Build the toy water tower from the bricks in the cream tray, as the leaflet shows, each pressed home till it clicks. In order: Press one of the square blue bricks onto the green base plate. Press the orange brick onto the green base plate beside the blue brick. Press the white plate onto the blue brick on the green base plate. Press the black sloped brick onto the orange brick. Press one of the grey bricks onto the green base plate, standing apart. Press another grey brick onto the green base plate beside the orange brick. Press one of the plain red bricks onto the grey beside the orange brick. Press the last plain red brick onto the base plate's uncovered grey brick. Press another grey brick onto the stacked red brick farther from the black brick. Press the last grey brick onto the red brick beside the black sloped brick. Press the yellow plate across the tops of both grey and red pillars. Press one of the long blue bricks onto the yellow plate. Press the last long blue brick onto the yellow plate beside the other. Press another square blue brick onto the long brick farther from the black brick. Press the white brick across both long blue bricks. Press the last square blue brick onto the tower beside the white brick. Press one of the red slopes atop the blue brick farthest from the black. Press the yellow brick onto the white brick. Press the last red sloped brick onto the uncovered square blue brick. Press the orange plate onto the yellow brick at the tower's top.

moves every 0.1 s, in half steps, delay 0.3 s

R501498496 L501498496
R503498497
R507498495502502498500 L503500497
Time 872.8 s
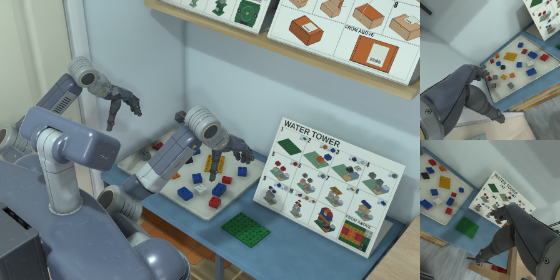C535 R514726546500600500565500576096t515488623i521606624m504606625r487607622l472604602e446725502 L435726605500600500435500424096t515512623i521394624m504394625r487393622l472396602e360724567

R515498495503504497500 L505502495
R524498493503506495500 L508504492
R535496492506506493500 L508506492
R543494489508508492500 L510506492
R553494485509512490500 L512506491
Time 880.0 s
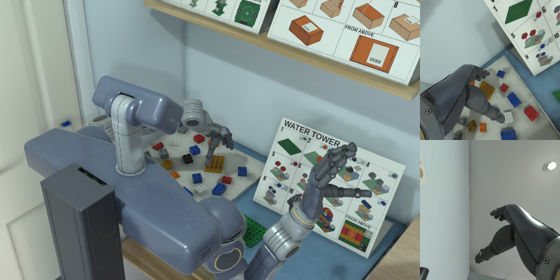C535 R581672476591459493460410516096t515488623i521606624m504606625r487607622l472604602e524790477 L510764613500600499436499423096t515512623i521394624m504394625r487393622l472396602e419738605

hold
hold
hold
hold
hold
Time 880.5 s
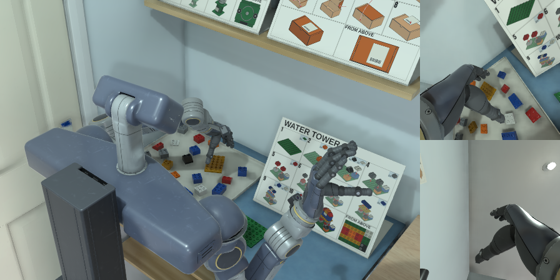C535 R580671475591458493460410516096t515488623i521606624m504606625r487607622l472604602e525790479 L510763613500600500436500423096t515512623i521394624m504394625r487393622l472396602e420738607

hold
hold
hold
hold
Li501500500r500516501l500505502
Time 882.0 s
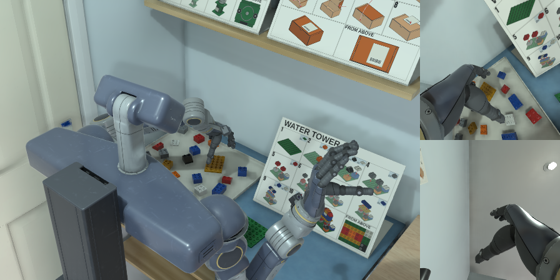C535 R581672476591458493460410516096t515488623i521606624m504606625r487607622l472604602e525790479 L511764613500600500436500423096t515512623i523395624m506394625r490460570l479461561e420738607

L513500513500520500500t500488500i500511500m500512500
L518508519500524500500t500487500i500511500m500512500
L523516524500524498500t500493500i500509500m500512500
L529522527500524498500t500495500m500505500
L530526529500526500500t500496500m500504500
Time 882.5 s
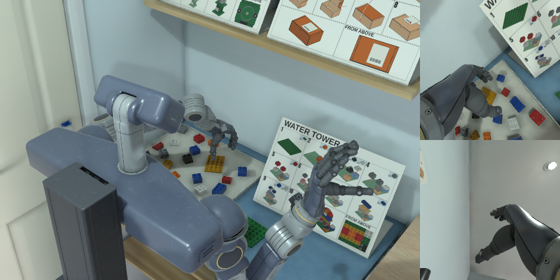C535 R581672476591459493460410516096t515488623i521606624m504606625r487607622l472604602e525790479 L513763616499600500427499432065t515494624i523415626m506412625r490460566l479461560e420737607

L530530531502526500500e513506499
L530534529500526498500t500496500i500503500m500503500e513506499
L526538529500526498500t500499500i500501500m500501500
L527540527500526498500t500499500
L523540524500526498500i500499500
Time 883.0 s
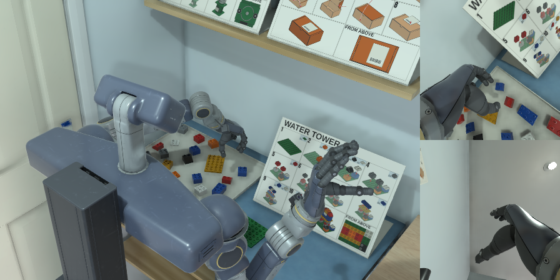C535 R581672476591459493460410516096t515488623i521606624m504606625r487607622l472604602e525790479 L522771625499600500412499452049t515486624i523422626m506422625r490460566l479461560e423740607

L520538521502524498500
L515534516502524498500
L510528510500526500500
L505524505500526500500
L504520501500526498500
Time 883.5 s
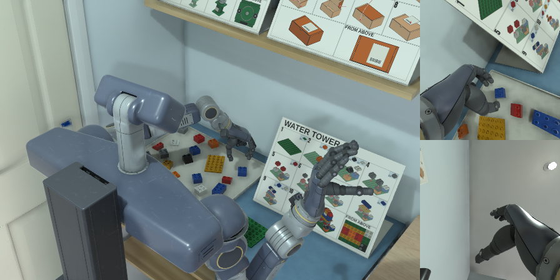C535 R581672476591459493460410516096t515488623i521606624m504606625r487607622l472604602e525790479 L529782632500600500403500474046t515484624i523423626m506423625r490460566l479461560e429744606

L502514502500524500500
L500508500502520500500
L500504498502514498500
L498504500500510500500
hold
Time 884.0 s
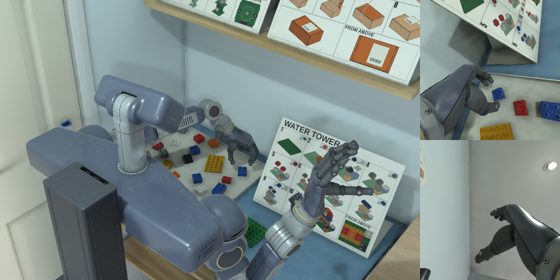C535 R581672476591459493460410516096t515488623i521606624m504606625r487607622l472604602e525790479 L530788633500600500400500498046t515484624i523423626m506423625r490460566l479461560e434746605

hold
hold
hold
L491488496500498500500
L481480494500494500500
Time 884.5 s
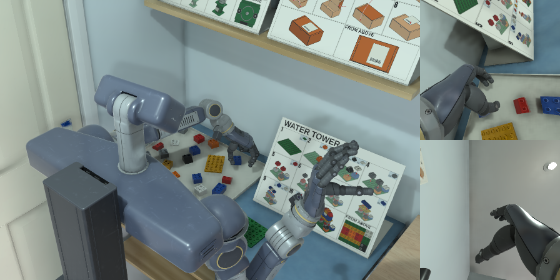C535 R581672476591459493460410516096t515488623i521606624m504606625r487607622l472604602e525790479 L530789633500600500400500505046t515484624i523423626m506423625r490460566l479461560e435746604

L461478489500492500500e456496504
L440480482500490500500
L420484480500488500500
L409490475500488500500
L405498474500488500500
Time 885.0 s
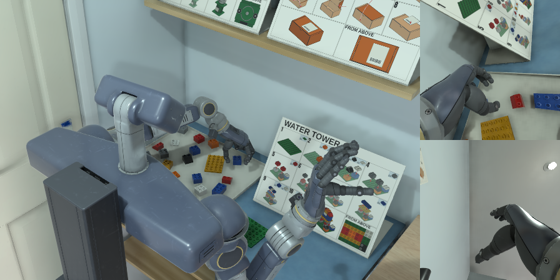C535 R581672476591459493460410516096t515488623i521606624m504606625r487607622l472604602e525790479 L524785632500600500400500500046t515484624i523423626m506422625r490460566l479461560e430746605

L407504475498490500500e417522469
L417510477498490502500
L431514480500488502500
L450516487500488502500
L464518494500490500500
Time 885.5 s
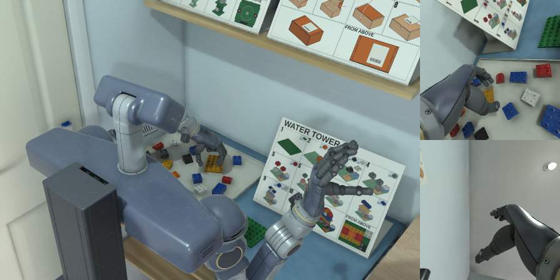C535 R581671476591458493460410516096t515488623i521606624m504606625r487607622l472604602e525790479 L500784625501600500401501489046t515484624i523423626m506422625r490460566l479461560e405752599

L478514497498492500500
L488510499498494500500
L494506501
hold
hold
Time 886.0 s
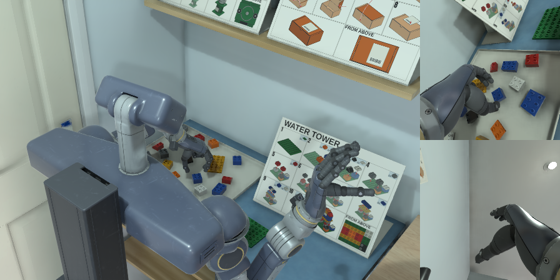C535 R582672476591459493460410516096t515488623i521606624m504606625r487607622l472604602e526790479 L490788623500600500402500479046t515484624i523423626m506422625r490460566l479461560e395757591

hold
L500506502
L500514502
L500524500
L498532500
L498530500e499506494
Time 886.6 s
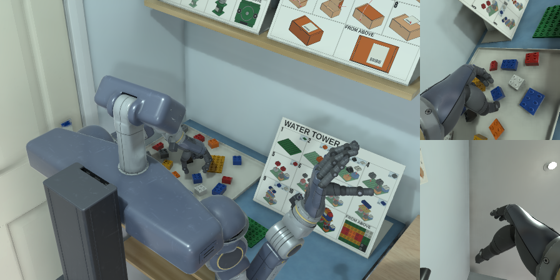C535 R581672476591459493460410516096t515488623i521606624m504606625r487607622l472604602e525790479 L490790623500600500402500479046t515484624i523423626m506422625r490460566l479461560e395758590

L500524502502498500500e501504496
L498522500
L498522500500500500500
L498518500
L500510500
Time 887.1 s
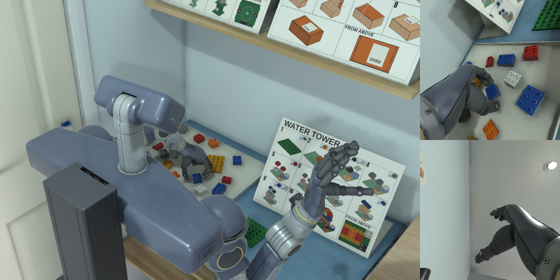C535 R581672476591459493460410516096t515488623i521606624m504606625r487607622l472604602e525790479 L490797623500600500403500478046t515484624i523423626m506422625r490460566l479461560e395761588

hold
Lm501499500
Lt499500500
L498506500i500499500
hold
hold
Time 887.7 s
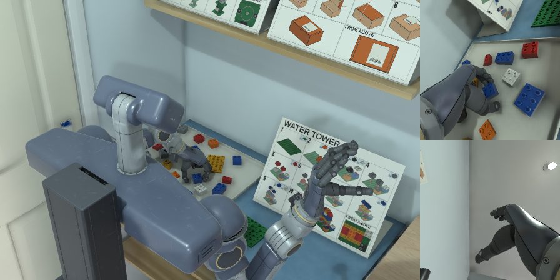C535 R581672476591458493460410516096t515488623i521606624m504606625r487607622l472604602e525790479 L490799623500600500402500478046t515484624i524423626m506422625r490460566l479461560e395762587

L500496500
L500490500
L500488498
hold
L498496498
Lt500496500i500505500m500504500
Lt500495500m500505500
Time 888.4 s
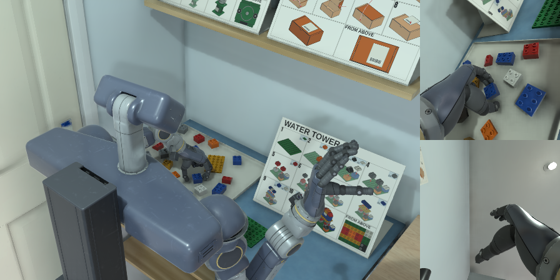C535 R581672476591459493460410516096t515488623i521606624m504606625r487607622l472604602e525790479 L490798623500600500402500478047t515484624i524422626m507422625r490460566l479461560e395762587

Li500505500m500505500
Lt500496500i500506500m500505500
Lt500496500i500506500m500505500
Lt500496500i500506500m500505500
Lt500496500i500506500m500505500
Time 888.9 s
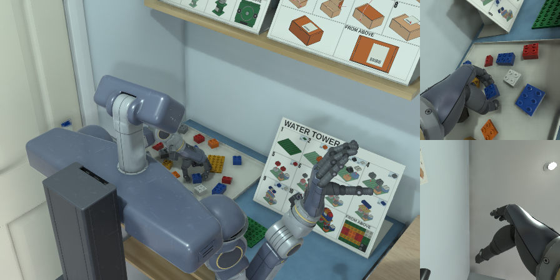C535 R581671476591458493460410516096t515488623i521606624m504606625r487607622l472604602e525790479 L490798623500600500402500478038t515480624i524427626m507426625r490460566l479461560e395762587

Lt500501500i500506500m500505500
Lt501492499i500504499m499503499
Lt502477493i499509496m499508496r500500497l501500498
Lt504463486i498515494m499514493
Lt504462485i497518494m499516493r500500497l501500497
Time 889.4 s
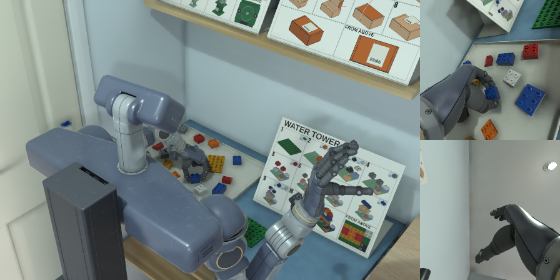C535 R581672476591458493460410516096t515488623i521606624m504606625r487607622l472604602e525790479 L490798623500600500402500478029t515478625i524435626m507433626r490460566l479461560e395762587

Li497520493m499518492r500500497l501500497
Lr500500497
Lr500500497l500500498
Lr500500497l500500498
hold
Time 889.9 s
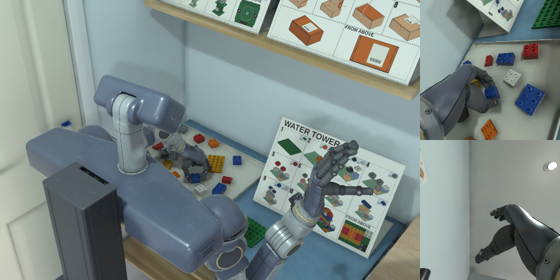C535 R581672476591458493460410516096t515488623i521606624m504606625r487607622l472604602e525790479 L490798623500600500402500478025t515474624i524434625m506433625r490460563l479461556e395762587

Lm500517493r500499497l500499498
hold
hold
L501484496500498500500r499499499l500499499
L504470493500494500500
